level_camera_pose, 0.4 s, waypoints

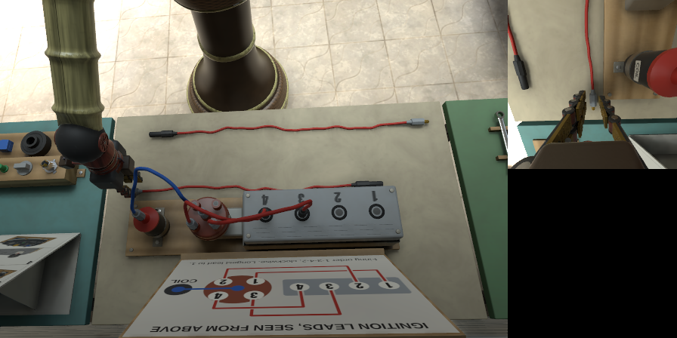R -362 826 261, -8 100 0, 3 1 -100, 27. Camera 882, -6 94 34, 100 7 0
R409707315492600500503501400027

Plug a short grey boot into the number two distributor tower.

R408715316491600501502501400027
